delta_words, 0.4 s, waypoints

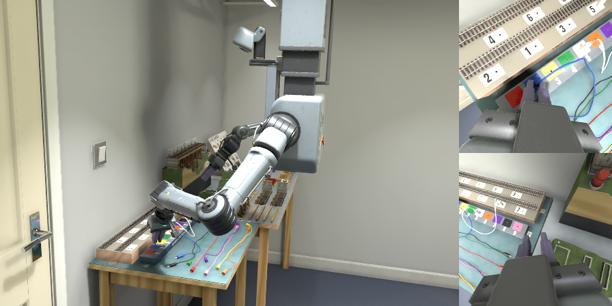R -107 540 2077, -62 77 -17, -27 0 96, 22. L -262 666 1599, -26 85 46, 86 -1 51, 10. Base. Camera 735, 1 20 98, 100 -3 0

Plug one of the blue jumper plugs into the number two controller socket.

R right 0 L left 1 down 4 near 1 tipright 1 close 10 B500500500
